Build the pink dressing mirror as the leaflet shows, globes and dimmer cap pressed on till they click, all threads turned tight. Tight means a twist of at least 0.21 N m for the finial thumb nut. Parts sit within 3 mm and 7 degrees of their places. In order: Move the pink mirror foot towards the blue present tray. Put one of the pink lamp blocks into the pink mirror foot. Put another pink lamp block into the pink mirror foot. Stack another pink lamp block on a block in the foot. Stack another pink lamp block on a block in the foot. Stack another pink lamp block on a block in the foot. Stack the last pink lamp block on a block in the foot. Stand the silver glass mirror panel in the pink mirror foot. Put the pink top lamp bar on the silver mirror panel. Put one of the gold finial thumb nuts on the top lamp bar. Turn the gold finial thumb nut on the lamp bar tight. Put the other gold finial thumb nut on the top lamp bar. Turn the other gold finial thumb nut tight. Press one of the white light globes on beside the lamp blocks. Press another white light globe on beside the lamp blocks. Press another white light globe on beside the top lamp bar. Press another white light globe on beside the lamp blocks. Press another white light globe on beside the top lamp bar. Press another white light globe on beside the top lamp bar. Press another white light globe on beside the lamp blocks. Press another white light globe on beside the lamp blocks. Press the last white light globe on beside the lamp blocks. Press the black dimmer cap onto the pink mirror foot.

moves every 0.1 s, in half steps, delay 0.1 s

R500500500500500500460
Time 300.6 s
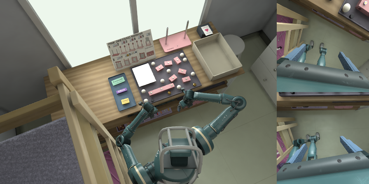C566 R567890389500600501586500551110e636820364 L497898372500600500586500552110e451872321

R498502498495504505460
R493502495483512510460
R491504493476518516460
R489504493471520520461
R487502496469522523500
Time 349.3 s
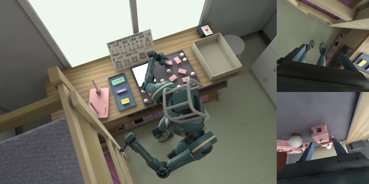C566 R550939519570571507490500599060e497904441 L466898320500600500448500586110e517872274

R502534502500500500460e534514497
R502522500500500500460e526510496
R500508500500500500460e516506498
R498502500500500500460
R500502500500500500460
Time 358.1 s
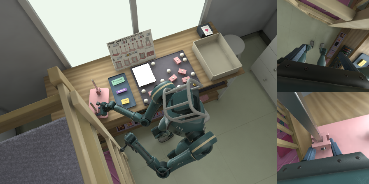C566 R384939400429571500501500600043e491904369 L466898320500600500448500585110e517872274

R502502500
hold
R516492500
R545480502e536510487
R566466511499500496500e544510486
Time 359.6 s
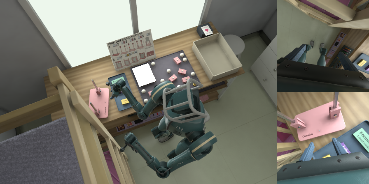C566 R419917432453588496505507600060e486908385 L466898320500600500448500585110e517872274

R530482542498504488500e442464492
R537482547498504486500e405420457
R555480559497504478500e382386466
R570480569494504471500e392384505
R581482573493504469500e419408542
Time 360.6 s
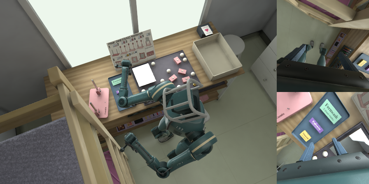C566 R454909465492599489517512598060e451875398 L466898320500600500448500585110e517873274

R602508552496504470500e486458561
R606512548498504470500e498482559
R607514543498504472500
R607516539498504472500
R606520535498504474500
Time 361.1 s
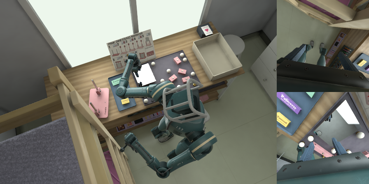C566 R479911477516598485524511597060e450868415 L466898320500600500448500585110e517873274

R607522531499504476500
R607522527499502478500
R607522525499502478500
R606524523499502478500
R606524521497502480500
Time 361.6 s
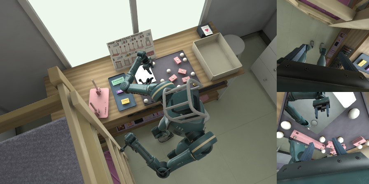C566 R511917486539590481529507595060e457876429 L466898320500600500448500585110e517872274

R605524517497502480500
R605524517499502482500
R605526515499502482500
R601524514500500484500e546526536
R587520512500500486500e544528528
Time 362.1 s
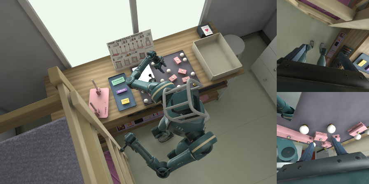C566 R540924491553582478532504594060e467881442 L466898320500600500448500585110e517872274

R572518512500500488500e562560507
R572518512498500488500e601602486
R588522510498500488500e636612477
R596522508498500488500e643586482
R588518508498500488500e621554487
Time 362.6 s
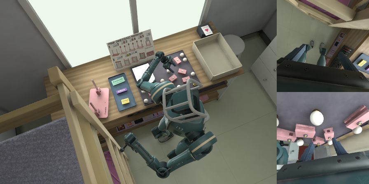C566 R560929494562575477533502594060e491900443 L466898320500600500448500585110e517872274

R568514507499500492500e588528493
R537508503501500496500e544512498
hold
hold
hold
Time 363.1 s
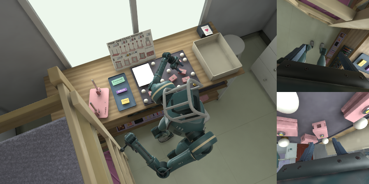C566 R577933495567570476533500594060e510908441 L466898320500600500448500585110e517873274

R512516498e515506494
R521534495e530512486
R521542493e536514481
R514538496e534512483
R506536499e532510483
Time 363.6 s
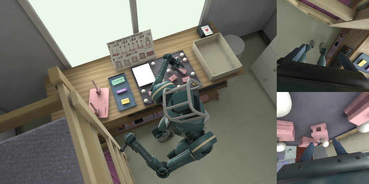C566 R580938494567570476533500594060e515910438 L466898320500600500448500585110e517872274

R502534500500498500460e528508486
R500522500500498500460e523506489
R500510500500500502460e515502494
R500502500500500502460e508500499
R500502500500500500490
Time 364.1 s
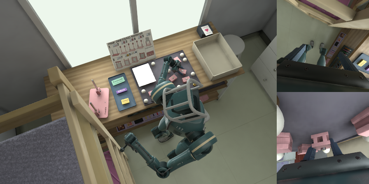C566 R581946494567570477533500594044e522912435 L466898320500600500448500585110e517872274

R500502500500500500490
R500502500500500500490
hold
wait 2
R500466500e518502497
R496430501504502499500e522500499
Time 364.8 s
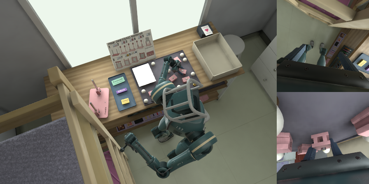C566 R581946494567570476533500594043e522912435 L466898320500600500448500585110e517872274

R480416503521510495500
R458422504541518492500e457502494
R426444508560526493500e423506483
R405468514570530498500
R391480518570526506500
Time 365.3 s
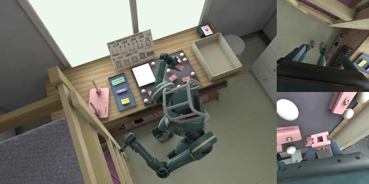C566 R569927496567573492546466582043e516913433 L466898320500600500448500585110e517872274

R387484518561520516500
R388486520551514521500
R386488520544510526500
R385486518538506529500
R385484514533502530500
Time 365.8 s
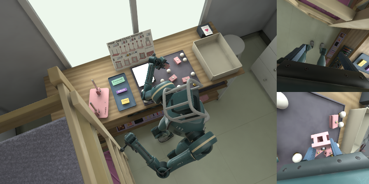C566 R538923501554581522566442548043e494911423 L466898320500600500448500585110e517872274

R385482512527498531500
R384480510523496533500
R384476508521494533500
R385474504517492534500
R385472500513490533500
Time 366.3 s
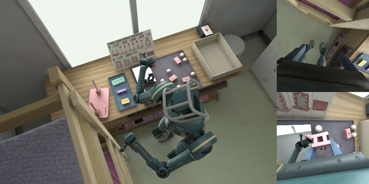C566 R506917503528586543581455538043e479905415 L466898320500600500448500585110e517872274

R386468496512490531500
R386466492510488531500
R387464488508484531500
R389460486506482529500
R390458481504480528500
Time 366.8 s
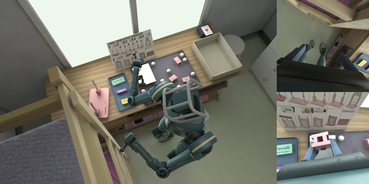C566 R475907501497585553586476544043e469898408 L466898320500600500448500585110e517872274

R393456475502478526500
R395456471502478526500
R396454466501476524500
R397452460503474522500
R401450456503472520500
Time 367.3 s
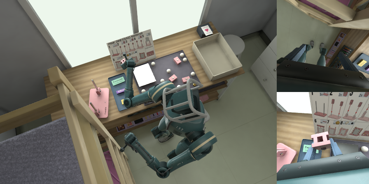C566 R446895494467580551579494561043e461891402 L466898320500600500448500585110e517872274

R404450451501470518500
R407450445500468516500
R411450440500466514500
R416452433500466512500
R419454429501464510500
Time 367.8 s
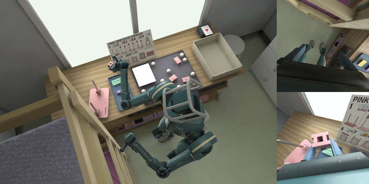C566 R420881479442572538558504581043e457884396 L466898320500600500448500585110e517872274

R422456422503460508500
R428458417503458506500
R433464411504456501500
R438470408506454497500
R449478414505456495500
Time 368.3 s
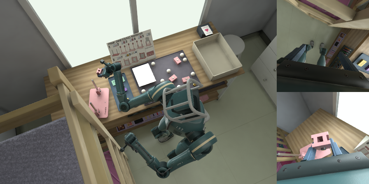C566 R400870456429569514522503597043e454879391 L466898320500600500448500585110e517872274

R464484428503464495500
R480492458501478496500
hold
hold
hold
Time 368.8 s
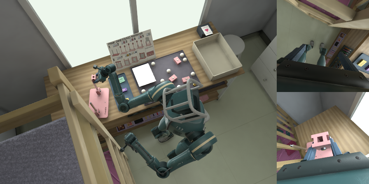C566 R394867443430571500500500600043e453876389 L466898320500600500448500585110e517872274

hold
hold
R482506515
R464512527
R458516530502500500500e493490519
R464516527e494492515
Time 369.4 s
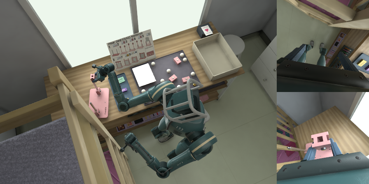C566 R390868446430571500500501600043e452875392 L466898320500600500448500585110e517872274

R478520517
R491526509
R497526505
R500526500
R500526500
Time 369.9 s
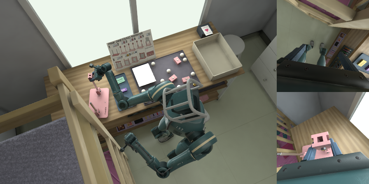C566 R384874451430571500500500600043e452876394 L466898320500600500448500585110e517873274

R500524500
hold
R502506500
hold
R502500502500502500500
hold
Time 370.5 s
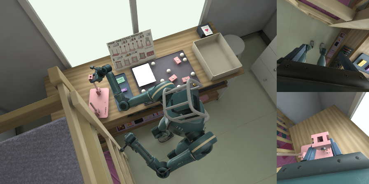C566 R384879450430571501500499600043e454878393 L466898320500600500448500585110e517873274

hold
R502532502
R502566502
R502588502
R502594502e529538488
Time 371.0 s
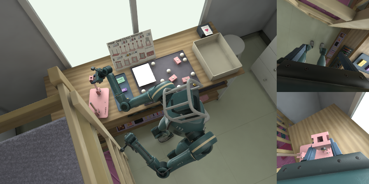C566 R384886450429571501501500600043e456882392 L466898320500600500448500585110e517873274

R502598502e529536488
R502598502e529536492
R503590504e528532496
R503580504e524526499
R503562504
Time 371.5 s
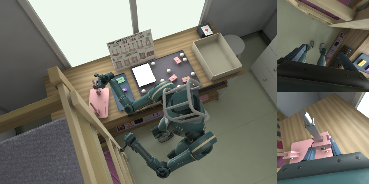C566 R384909450430571501501500600043e464892390 L466898320500600500448500585110e517872274

R503546504
R503522504
hold
R503504504
hold
R503504504502500500517
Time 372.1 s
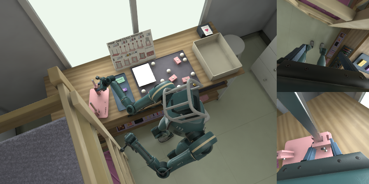C566 R384921450429571500501500600043e466895390 L466898320500600500448500585110e517872274

hold
hold
hold
R504496497 L499500496502498502460
R530488498 L502504484507494507460e518504469
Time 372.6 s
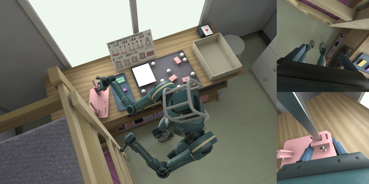C566 R384922451429571501501500600060e467895390 L466898320500600500448500585110e517872274

R559478500498504500500 L507508465514488514460e536506440
R576472511484518500500 L509510452521482519460e555506419
R583476527466536501500 L511510448525480521460e569516419
R576486540452554501500 L514508454527480520460e576530435
R565494547442566502500 L518504459527478520460
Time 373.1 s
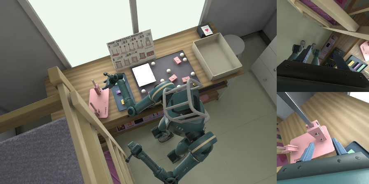C566 R402916455429571502520516597060e468895386 L468900309483597516438477575069e528875258

R558496552436570503500 L521500465529476520460
R556498551436570503500e452446519 L524496470529476520465
R552500551438570505500e453442525 L529494476531478518500
R548502550438570505500 L534492481533478518500
R544502552438570507500 L537490489533478516500
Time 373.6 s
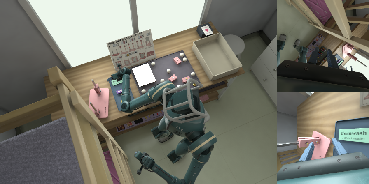C566 R416916467430571506564559549060e457883389 L474899301462586534432450553028e551885247

R542502553438570507500 L540488494533478516500
R540504551438570507500 L544490500535478515500
R540504551439570509500 L549492505538480513500
R538504551439570511500 L552494513538480513500
R538504551439570511500 L553498517538480511500
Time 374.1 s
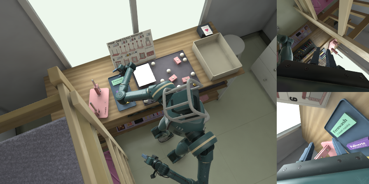C566 R427916481430571511563568463060e448867403 L486897300443566549433428518020e579892245

R538504551439570511500 L547502518536484509500
R537504549439570513500 L538504515529488506500
R540504551439570513500 L521502509515492504500
R540504551441568514500 L507500505
R537502545449560513500 L500500500500500500500
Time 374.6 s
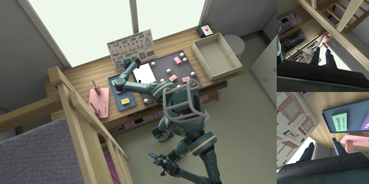C566 R439918497431571516504526404060e447853422 L497897304431546555439422488020e602893250

R529500534459548510500
R519500520477528505500
R507500507492510503500 L500502500
R500500500
hold
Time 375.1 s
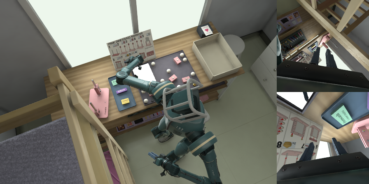C566 R444918503431570518474500403060e451847433 L497897304431546556439422489020e603892250

B500500499
B501502491
B504504476
B507507460
B509510447
B511511437
